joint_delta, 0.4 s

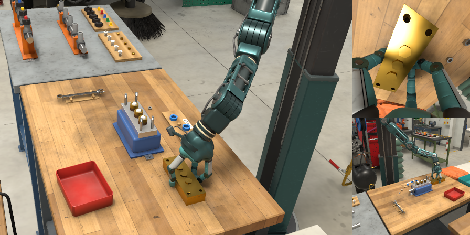R joints -62 40 34 -36 -52 -119, 371 446 16, -2 -4 -100, -96 -29 3, 34, tips 0 -63 152, 5 3 147, -6 3 147. Torso joints 838. Base. Camera 582 1321 807, -14 -82 -55, -99 10 9

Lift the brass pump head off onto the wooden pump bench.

R499520450490519518493t500542494i477486479m522487481 B500500500
